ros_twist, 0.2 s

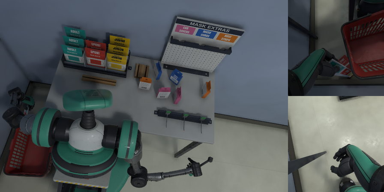R 145 -637 549, 62 24 -75, -51 -61 -61, 24, tips 15 27 124, 20 67 126, 4 66 126, -13 67 122, -27 69 109. L 400 570 296, -30 34 -89, -31 85 43, 0, tips 15 -40 124, 21 -54 125, 5 -52 125, -13 -49 121, -28 -52 110. Base. Camera -126 -170 2043, 41 -7 -91, 12 -98 13

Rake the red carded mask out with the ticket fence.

right_twist: {linear: {x: 0.000, y: 0.000, z: 0.000}, angular: {x: 0.00, y: 0.00, z: 0.00}}
right_gripper: {position: 0.025}
right_thumb: {thumb_x: 0.000, thumb_y: 0.000, thumb_z: 0.000}
right_index: {index_x: 0.000, index_y: 0.000, index_z: 0.000}
right_middle: {middle_x: 0.000, middle_y: 0.000, middle_z: 0.000}
right_ring: {ring_x: 0.000, ring_y: 0.000, ring_z: 0.000}
right_little: {little_x: 0.000, little_y: 0.000, little_z: 0.000}
left_twist: {linear: {x: 0.003, y: 0.008, z: -0.017}, angular: {x: 0.07, y: 0.05, z: -0.04}}
left_gripper: {position: 0.000}
left_thumb: {thumb_x: 0.000, thumb_y: 0.000, thumb_z: 0.000}
left_index: {index_x: 0.000, index_y: 0.000, index_z: 0.000}
left_middle: {middle_x: 0.000, middle_y: 0.000, middle_z: 0.000}
left_ring: {ring_x: 0.000, ring_y: 0.000, ring_z: 0.000}
left_little: {little_x: 0.000, little_y: 0.000, little_z: 0.000}
cmd_vel: {linear: {x: 0.000, y: 0.000}, angular: {z: 0.00}}
